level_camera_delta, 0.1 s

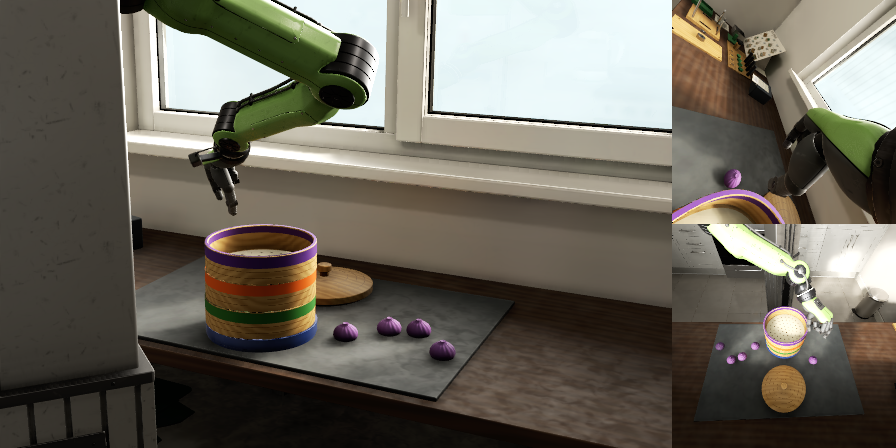R -206 444 1707, 12 95 29, -46 -20 86, 32, tips 15 14 124, 15 79 125, 6 43 75, -10 40 66. Camera 668, 0 28 96, 100 -1 0

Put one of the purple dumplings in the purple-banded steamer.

R496500526504520500501t500500500i500500500m500500500r500500500
